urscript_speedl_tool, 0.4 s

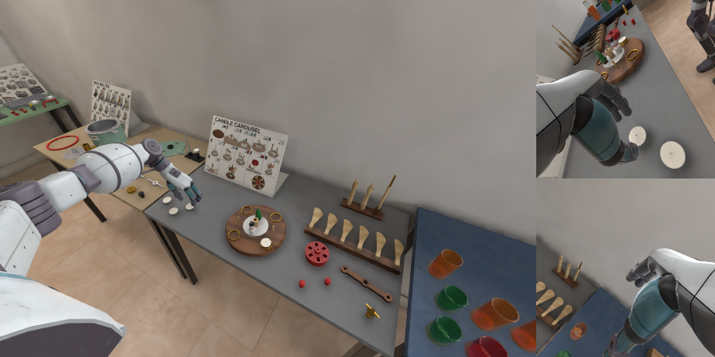R 554 223 296, 0 100 0, 31 0 95, 119, tips 21 -14 152, 30 130 154, 6 130 155. L -354 710 655, 4 100 4, -95 3 30, 49, tips 21 -23 153, 34 -93 155, 9 -93 154. Base. Head 18 42. Camera 1555, 0 67 74, 100 0 0

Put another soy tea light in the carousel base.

speedl(in_tool([0.000, 0.000, 0.000, 0.00, 0.00, 0.00]), a=5) # right
rq_move(0) # right
set_thumb([0.000, 0.000, 0.000]) # right
set_index([0.000, 0.000, 0.000]) # right
set_middle([0.000, 0.000, 0.000]) # right
speedl(in_tool([0.004, 0.000, 0.052, 0.00, 0.00, 0.00]), a=5) # left
rq_move(150) # left
set_thumb([0.000, 0.000, 0.000]) # left
set_index([0.000, 0.000, 0.000]) # left
set_middle([0.000, 0.000, 0.000]) # left
set_base([0.000, 0.000, 0.000])
set_head([0.00, 0.00])
